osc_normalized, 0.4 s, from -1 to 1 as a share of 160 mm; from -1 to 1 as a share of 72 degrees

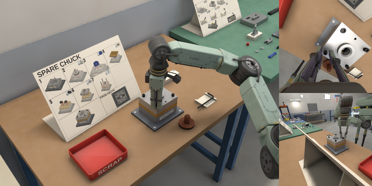R 707 97 118, 0 0 -100, 58 -81 0, 21. Base. Camera 81 730 880, 59 -51 -63, -66 -75 -1

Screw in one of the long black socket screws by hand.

[-0.001, -0.001, 0.003, 0.000, 0.000, 0.003, 1.00, 0.000, 0.000, 0.000]
